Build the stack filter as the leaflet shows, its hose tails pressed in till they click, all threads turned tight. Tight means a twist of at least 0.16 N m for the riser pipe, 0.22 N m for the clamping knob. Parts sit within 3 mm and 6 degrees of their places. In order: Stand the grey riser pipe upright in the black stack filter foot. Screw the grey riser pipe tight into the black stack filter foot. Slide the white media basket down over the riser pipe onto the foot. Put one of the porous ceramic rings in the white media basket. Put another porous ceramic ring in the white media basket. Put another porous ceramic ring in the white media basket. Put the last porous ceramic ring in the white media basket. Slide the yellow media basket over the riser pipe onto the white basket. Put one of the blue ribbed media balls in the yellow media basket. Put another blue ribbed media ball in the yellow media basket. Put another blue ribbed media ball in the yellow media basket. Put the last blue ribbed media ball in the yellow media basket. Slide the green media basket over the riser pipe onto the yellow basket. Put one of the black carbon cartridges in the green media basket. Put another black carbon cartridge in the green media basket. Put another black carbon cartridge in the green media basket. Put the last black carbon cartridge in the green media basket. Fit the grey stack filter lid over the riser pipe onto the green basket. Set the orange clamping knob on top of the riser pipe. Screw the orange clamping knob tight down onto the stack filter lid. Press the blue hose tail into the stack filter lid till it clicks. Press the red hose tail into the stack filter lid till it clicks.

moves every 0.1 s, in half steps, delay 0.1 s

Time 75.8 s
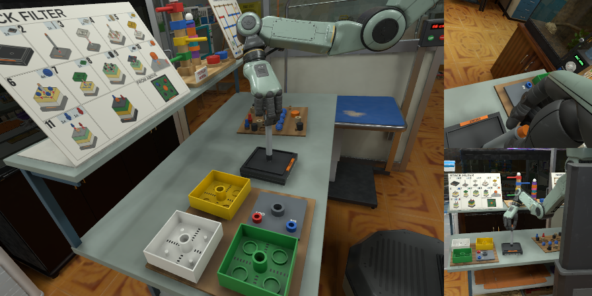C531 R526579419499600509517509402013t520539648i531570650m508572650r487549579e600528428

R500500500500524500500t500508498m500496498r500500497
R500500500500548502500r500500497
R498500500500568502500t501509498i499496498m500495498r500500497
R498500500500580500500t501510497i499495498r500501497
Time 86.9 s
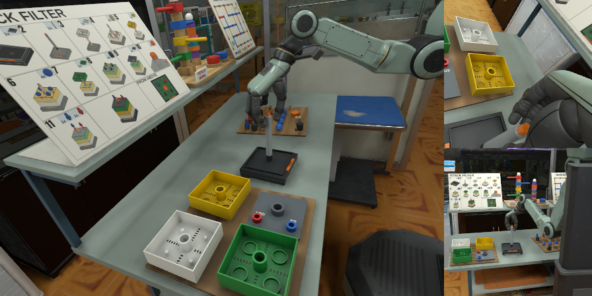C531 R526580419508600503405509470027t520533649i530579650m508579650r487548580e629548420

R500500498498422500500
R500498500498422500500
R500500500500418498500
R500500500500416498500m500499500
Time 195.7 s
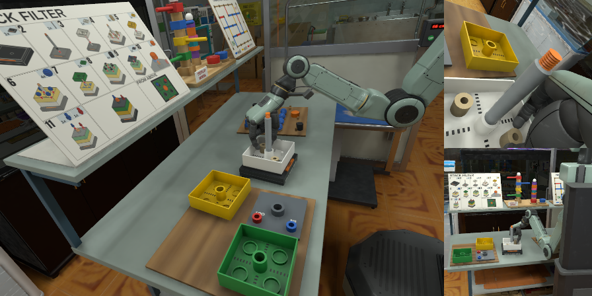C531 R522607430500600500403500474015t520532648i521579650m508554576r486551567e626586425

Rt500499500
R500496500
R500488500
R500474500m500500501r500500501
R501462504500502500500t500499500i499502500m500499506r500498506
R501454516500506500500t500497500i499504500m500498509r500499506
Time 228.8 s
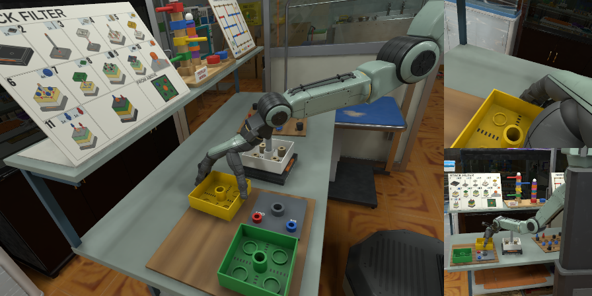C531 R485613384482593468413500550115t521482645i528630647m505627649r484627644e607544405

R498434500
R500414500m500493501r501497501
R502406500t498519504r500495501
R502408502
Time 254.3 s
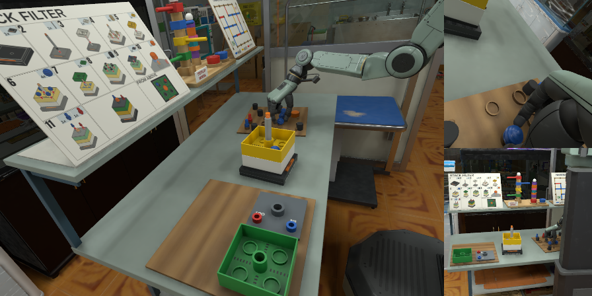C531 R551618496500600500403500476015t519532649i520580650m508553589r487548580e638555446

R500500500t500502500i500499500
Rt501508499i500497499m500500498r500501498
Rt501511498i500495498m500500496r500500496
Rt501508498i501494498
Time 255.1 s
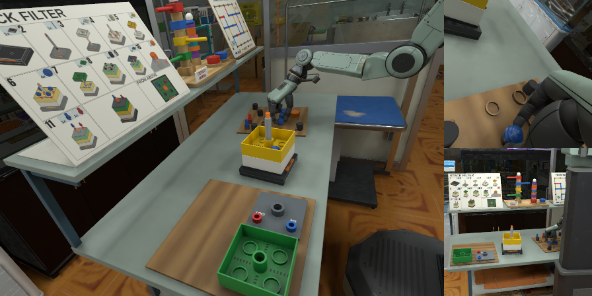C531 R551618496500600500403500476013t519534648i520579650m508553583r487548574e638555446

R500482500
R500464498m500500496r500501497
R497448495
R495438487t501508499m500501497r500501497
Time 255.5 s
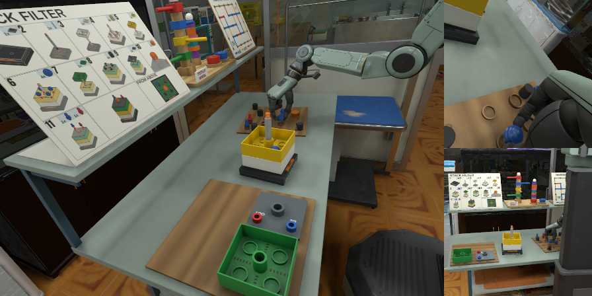C531 R551612496500600500403500476013t519534648i520579650m508553578r487549571e638556446

R488434472
R483438457
R475448438t501508498m500500499r500502499
R468456423
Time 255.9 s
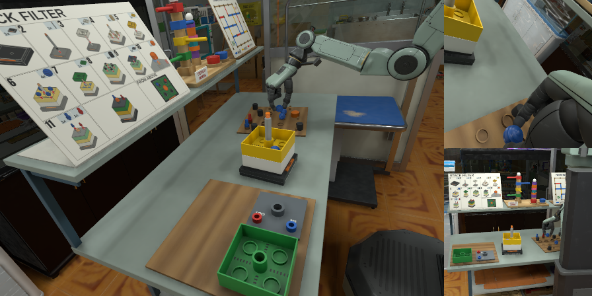C531 R547598489500600500403500476014t519533649i520579650m508554576r487550568e638556444

R466464415
R465470411
R465470411
R463468412
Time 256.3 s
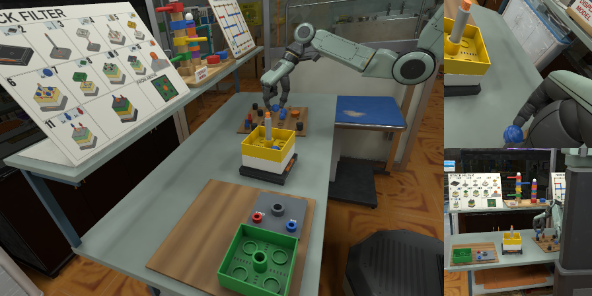C531 R540591470501600500403501476013t519534649i520579650m508554576r487552568e637558437

R464470414498498500500
R464470414
R463470412
R466472413
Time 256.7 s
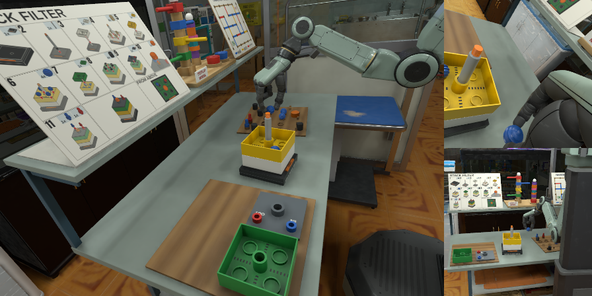C531 R531584451501600500403501476013t519534649i520579650m508554576r487552568e633558431

R467480417
R470494424
R478518441500498500500
R484536460
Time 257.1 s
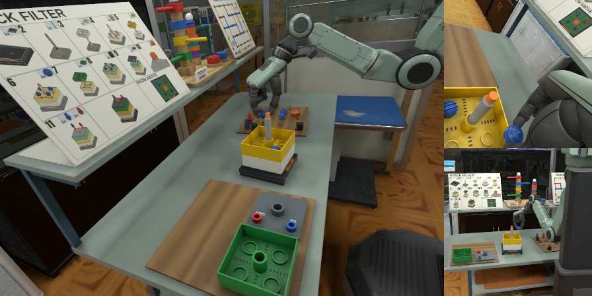C531 R524581433501600500403501476013t519534649i520579650m508554576r487552568e629557426

R491548477
R496550491498500502500
R500542498
R500528500
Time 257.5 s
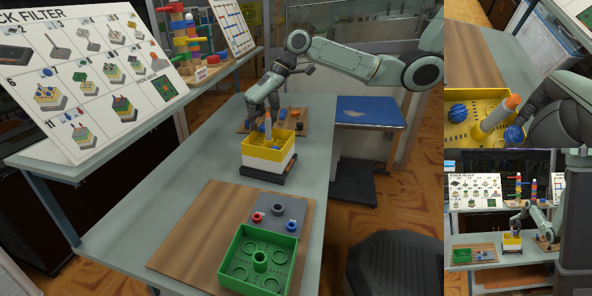C531 R522592429501600500403501475013t519534649i520579650m508554576r487552568e631558423

R500512500
hold
hold
R502506502
R502512502
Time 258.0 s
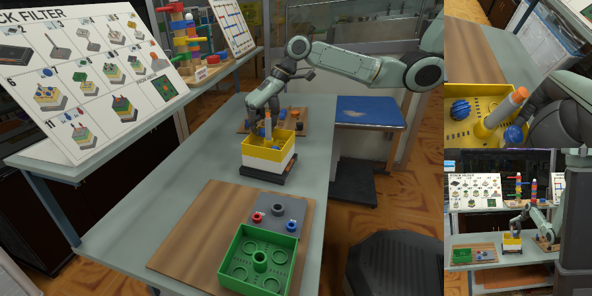C531 R522594429500600500403500475013t519534649i520579650m508554576r487552568e632558423

R502514502
R500512500
R500512500
R500510500
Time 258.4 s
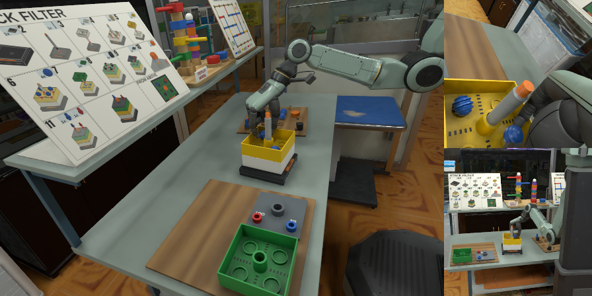C531 R523597429500600500403500475013t519534649i520579650m508554576r487552568e633558423

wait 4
Rt501504499i501496499
Rt499500500i500499500
Rt500499500i500501500
hold
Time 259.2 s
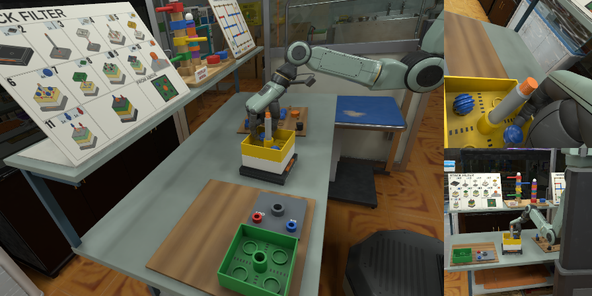C531 R523598429500600500403500475014t520533649i520579650m508554576r487552568e633559423

Rt500499500i500501500
Rt500499500i500501500
Rt500497500i500502500
Rt500496500
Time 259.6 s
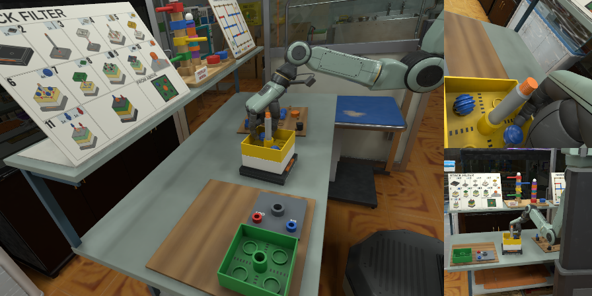C531 R523598429500600500403500475016t519532649i520581650m508554576r487552568e633559423

Ri499502500
Rt500497500
R500498500
R500494500i500502500
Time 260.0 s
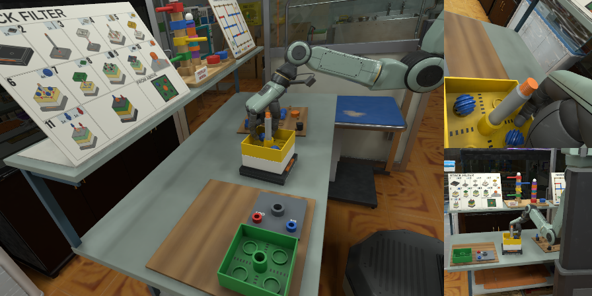C531 R523598429500600500403500475019t520530649i520582650m508554576r487552568e633559423

R500482500
R500466500
R503448505i500499500m500499505r500498504
R508436517500498500500t500501500m500498508r500499506
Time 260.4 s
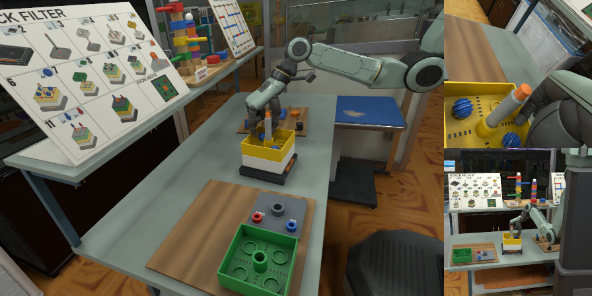C531 R523594429500600500403500475021t520528649i520584650m508554576r487552568e632558423

R512442536500494500500t500499500i500501500m500499510r500499506
R518462556500490498500t500499500i500501500m499500507r500499507
R526488574500488498500t500499500m499501505
R530512588500486500500r500499504
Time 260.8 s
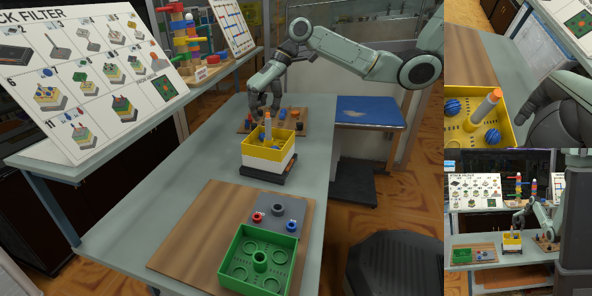C531 R525582436500600500404500471021t520528649i520584650m508552586r487550575e630557427

R534526595500484500500m500500503r500499502
R534530595500484500500
R532532596500486498500r500500501
R532534596502486498500
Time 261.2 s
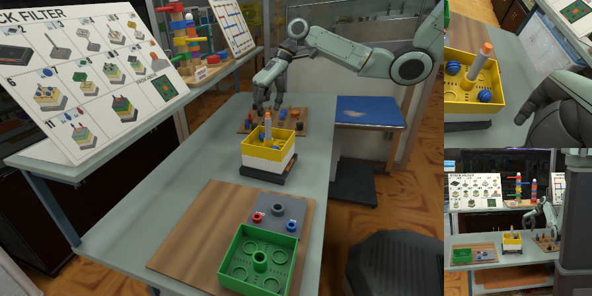C531 R533587456499600500408499460021t520528649i520584650m508552589r487548579e631556435

R532536594502486500500
R532534594502486500500
R534534595500486500500
R534532595500484500500
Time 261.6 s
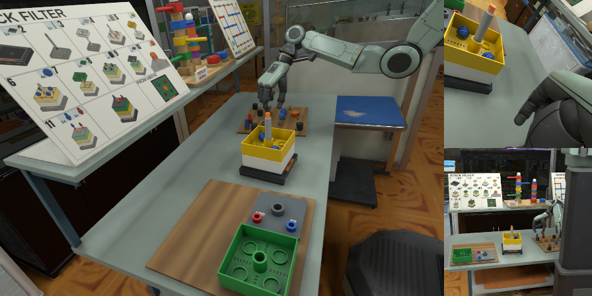C531 R540594477500600500413500450021t520528649i520584650m508552589r487549580e631553445

R534534595502484500500
R532534594502486500500
R530532588502488500500
R526526578502488500500
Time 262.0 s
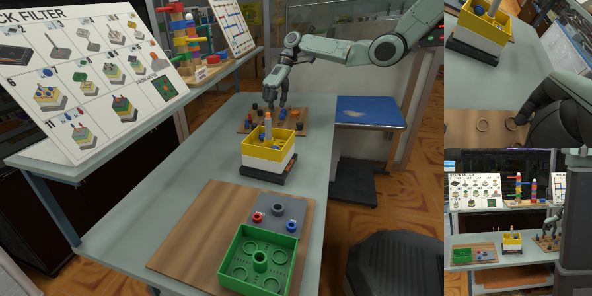C531 R549603500500600499420499439021t520528649i520584650m508552589r487549580e628544461

R521520561502490500500
R514512538502494500500
R508506519
R501502506
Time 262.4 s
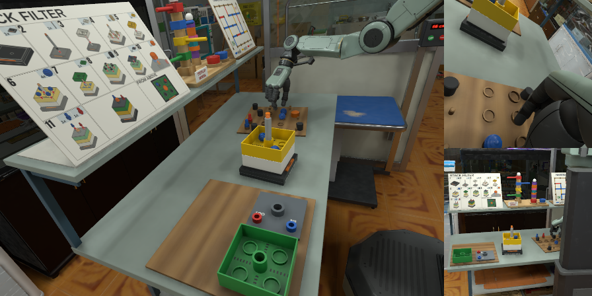C531 R553607511500600499424499435021t520528649i520584650m508552589r487549580e626539469

hold
hold
hold
R505514493
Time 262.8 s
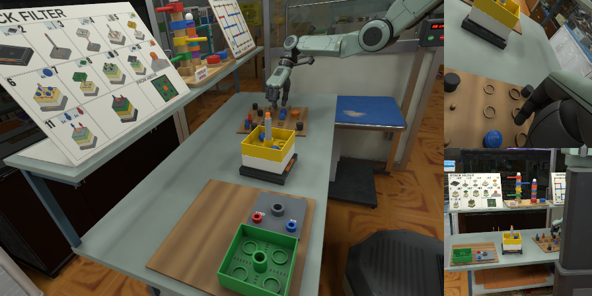C531 R553607512500600500424500435021t520528649i520584650m508552589r487549580e626538469

R511530485
R511538485
R506536491
R503532495
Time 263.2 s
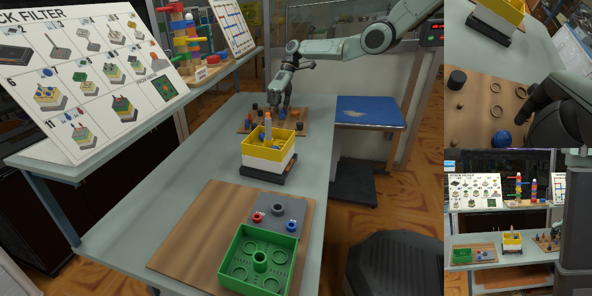C531 R555612510500600500424500435021t520528649i520584650m508552589r487549580e627540467

R502526498
hold
R500502500
R500500500t500502500i500498500
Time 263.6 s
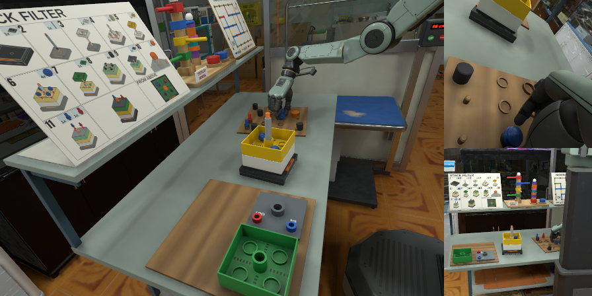C531 R555618509500600500424500435021t520528649i520584650m508552589r487549580e627540468

Rt500505500i500495500
hold
Rt500504500i500495500
Rt500499500i501495500
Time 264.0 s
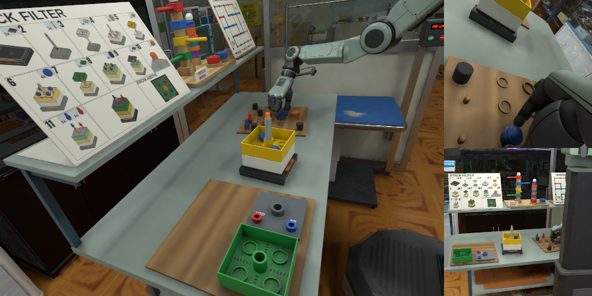C531 R555618509500600500424500435016t520531649i520581650m508552589r487549580e627540468

Ri501495500
Rt500503499i500497499
Rt500509498i500496498m500500497r500500497
Rt501511498i500495498m500500496r500500496
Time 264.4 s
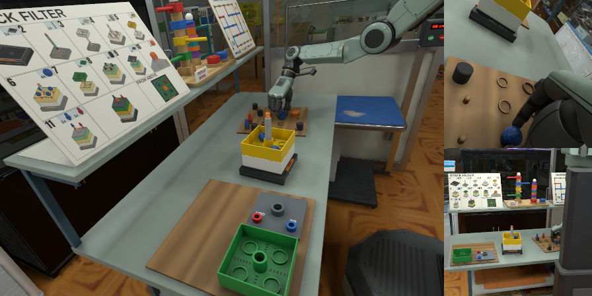C531 R555618509500600500424500435016t520530649i521577650m508552590r487549580e627540468

hold
Rt501507499i501493499m500500496r500500497
Rm500500496r500500497
Rm500500496r500500497
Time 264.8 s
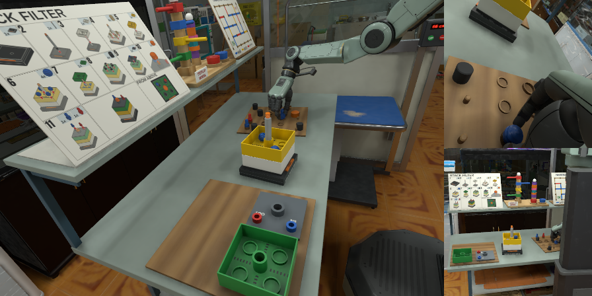C531 R555618509500600500424500435013t520533648i520578650m508552585r487549576e627540468

R500496500m500500496r500500497
R500480500503500504500m500500496r500501497
R502462500506500509500
R504444497509500512500m500500497r500501497
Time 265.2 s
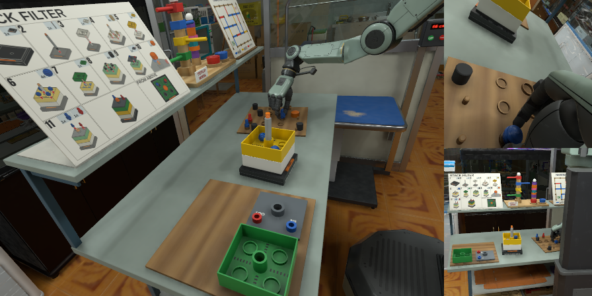C531 R555616509499600501424500435014t520532649i521578650m508552580r487549572e628541467

R505434495511500514500
R503426495513500516500m500501498r500501498
R504420497514500518500
R500414492514498520500m500501499r499502499
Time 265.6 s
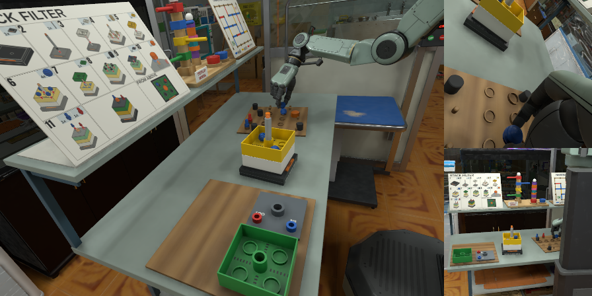C531 R555602509488599510424498434014t520532649i521578650m508553577r487550569e634548459

R497412484514494520500
R492416469513490516500
R484424450513484512500
R474438434510478508500
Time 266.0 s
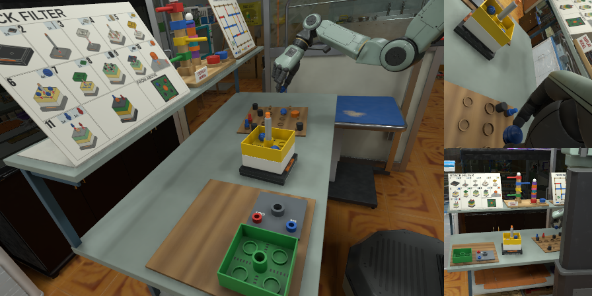C531 R554583506474595520428495431014t520532649i521578650m508554576r486552568e638553454

R467454421507472505500
R461468412504470501500
R459478408504470499500
R460484406504468497500
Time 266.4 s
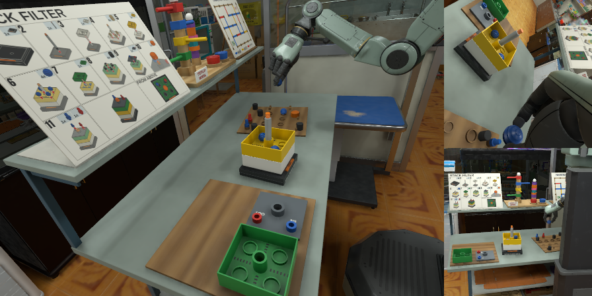C531 R547572489467592521442497418014t520532649i521578650m508554576r486552568e635553449

R462488404503468495500
R460488404503468495500
R460486406504468497500
R461486408504468497500
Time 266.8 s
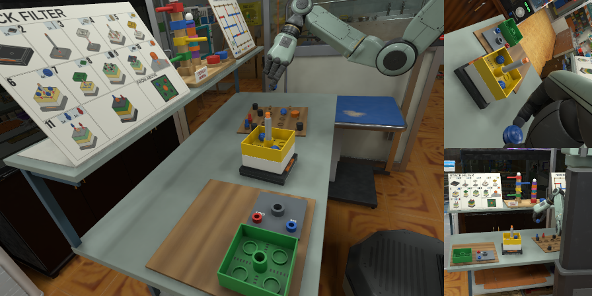C531 R538569468465592516463502407014t520532649i521578650m508554576r486552568e627552444

R460486406504468497500
R460486406504468499500
R460486406504468499500
R460488406504470497500
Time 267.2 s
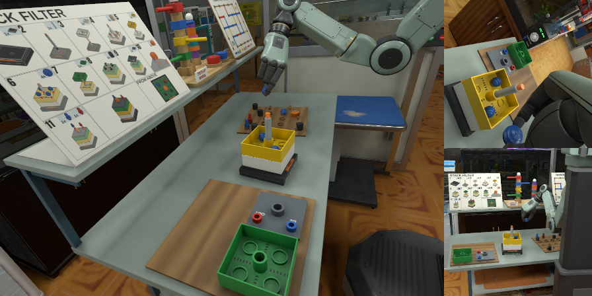C531 R529566447464593511487506401014t520532649i521578650m508554576r486552568e618548439

R460494406503470495500
R461508412503470493500
R466526423501474487500
R471544441500478482500
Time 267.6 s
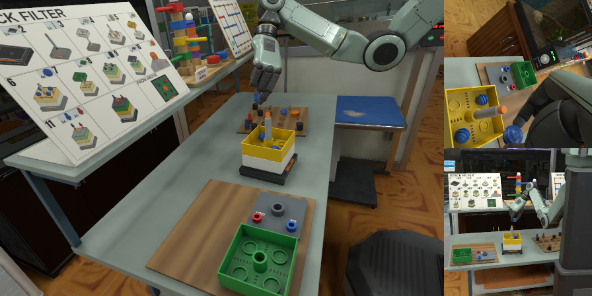C531 R520565427465594505511510401014t520532649i521578650m508554576r486552568e607543432

R479556459500484480500
R485562477498492478500
R491562488498496478500
R495558497498500480500t502507498
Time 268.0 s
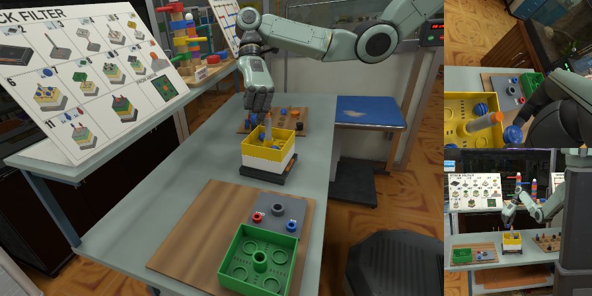C531 R515577417481598502524506403014t520532649i521578650m508554576r486552568e597535428

R496552499499500484500
R496548501499500486500
R496540501499502486500
R498530500500502490500
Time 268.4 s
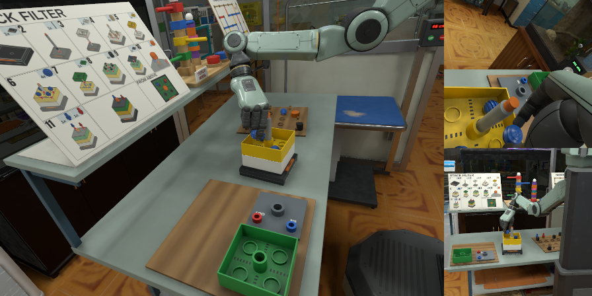C531 R515589416495600500525502403014t521533648i521578650m508554576r486552568e589526429

R500518500501500494500
hold
hold
hold
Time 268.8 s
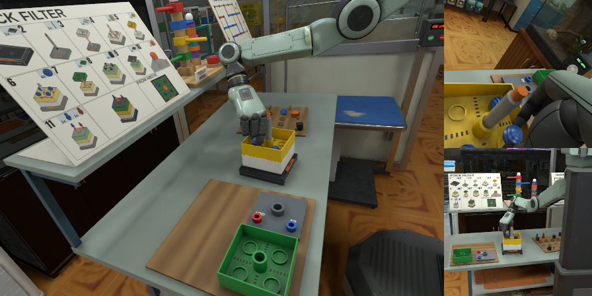C531 R515594416501600500525500403014t521533648i521578650m508554576r486552568e585519430

hold
R500506502
R501510504
R501512504
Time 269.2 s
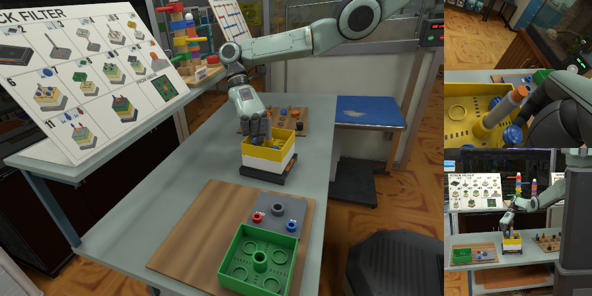C531 R515594416500600500525500403014t521533648i521578650m508554576r486552568e585519430

R500512502
R500512500
R500510500
hold
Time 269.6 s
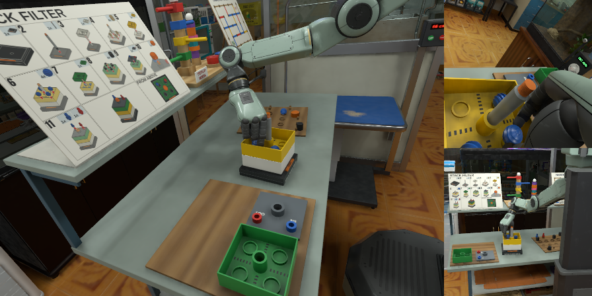C531 R515597417501600500525500403014t521533648i521578650m508554576r486552568e584518430

Rt500507499i501493498
hold
hold
Rt500504499i500497499
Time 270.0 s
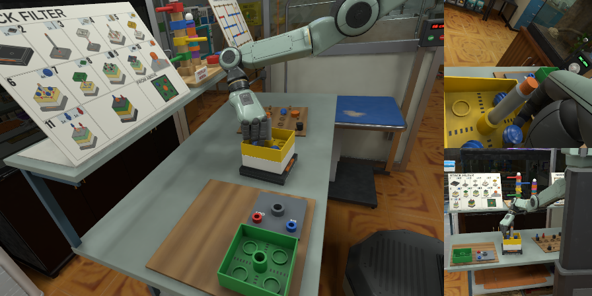C531 R515598417500600500525500403014t521532649i521578650m508554576r486552568e584518430

Rt500500499i500500501
Ri500501500
Rt500499500
Rt500498500i500500499
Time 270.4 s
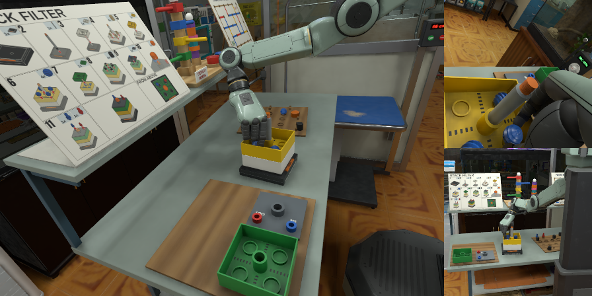C531 R515598416500600500525500403015t521532648i520580651m508554576r486552568e584518430

Ri500501500
Rt500497500i500502500
Rt500497500i500502500
R500498502t500496501i500502500
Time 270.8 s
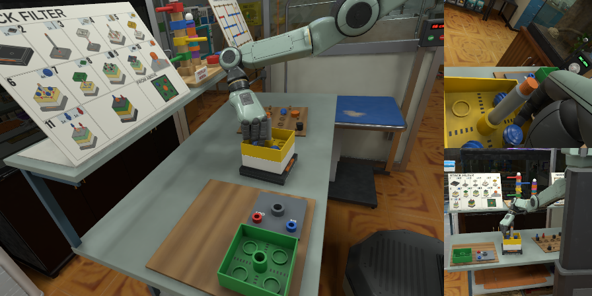C531 R515598416500600500525500403017t521531648i520580650m508554576r486552568e584518430

R502494502
R502484500498500502500
R502474500500500508500
R502466500500500512500t499501500i499501500m500499505r500498504
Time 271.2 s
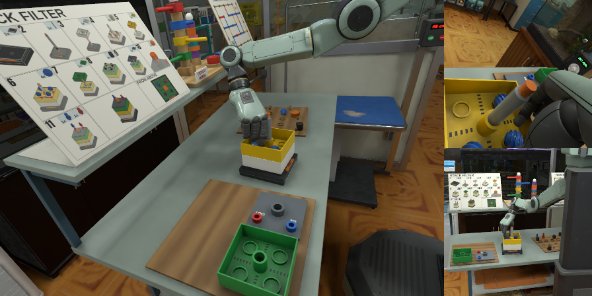C531 R515596417500600500525500403021t521527649i520582650m508554576r486552568e585520430

R504458499500500512500t499502500m500498508r501497507
R504450499501500514500m500498509r501497508
R504448501501498516500t499501500m500500506r500499507
R505444503502500518500m500501505r500499505
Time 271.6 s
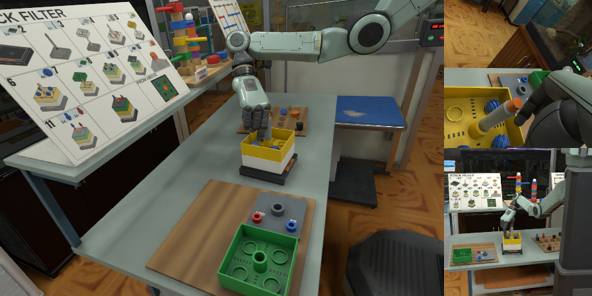C531 R515585417488599501525504403019t520529649i520583650m508551584r487549575e595533429

R507436505502502520500m500500503r500500503
R510430508501504522500t500499500i500501500m500500503
R512434520500510520500r500500501
R517442533502516518500
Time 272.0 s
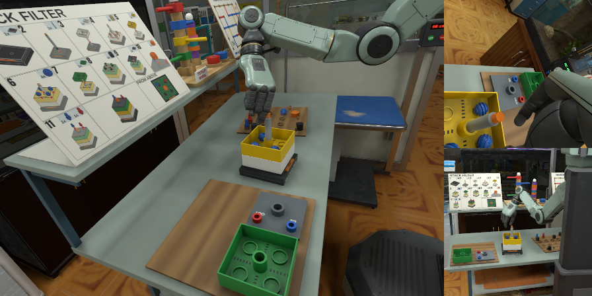C531 R516573418474596503522509403019t520529649i520584650m508552588r487548579e600538428

R520464547502524512500
R525490560501530506500
R526510566500532500500
R524522567499534494500
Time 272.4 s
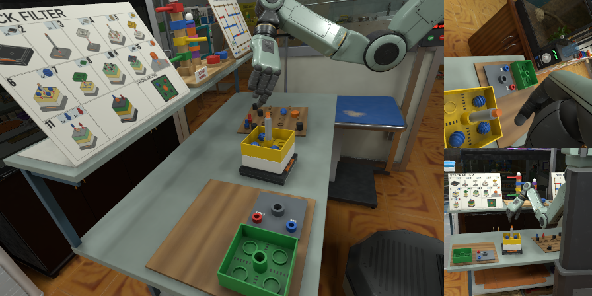C531 R521565430466593511501512401021t520528649i520584650m508552589r487548580e610545433

R524528567496534493500
R524530568496534493500
R524530567497534495500
R524530567497532495500
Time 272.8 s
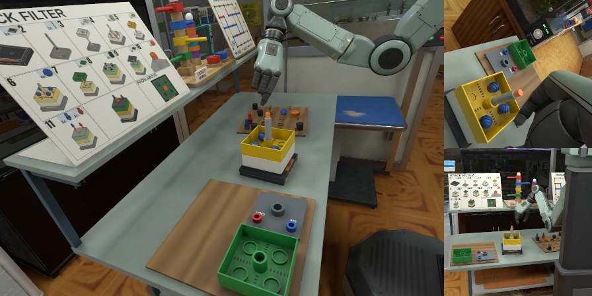C531 R527571445474595516476509403021t520528649i520584650m508552589r487548580e617549437

R526528566497532495500
R524528567496532493500
R524530568497534495500
R524528568495534495500
